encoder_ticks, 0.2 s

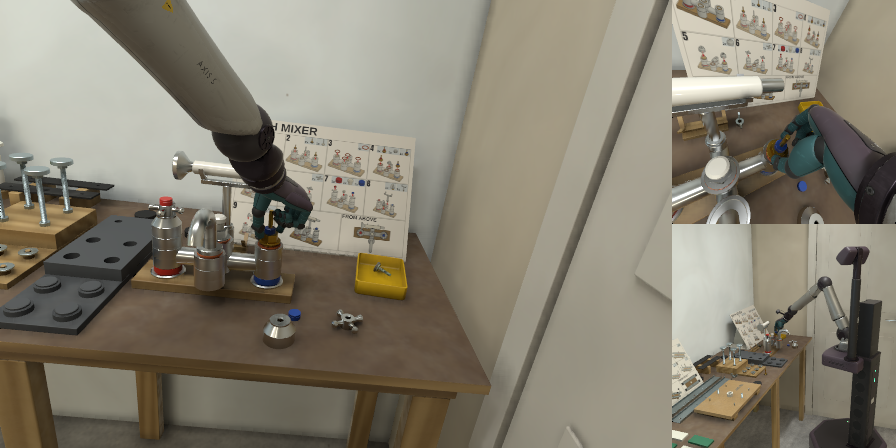R joints -1 28 -5 100 6 10 23, 642 -11 125, 16 26 -95, 90 -44 3, 16, tips 15 25 125, 15 69 125, 6 43 74, -10 40 66, -22 39 60. Torso joints 604. Base. Camera 35 -284 407, 90 23 -36, 29 -95 12
2042,2366,1988,3184,2116,2166,2312,16,15,25,125,15,69,125,6,43,74,-10,40,66,-22,39,60,604,0,0,2048

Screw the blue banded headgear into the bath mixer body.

2324,2402,2286,3146,2206,2211,1976,16,15,26,124,15,69,125,6,43,75,-10,41,65,-21,39,60,604,0,0,2048
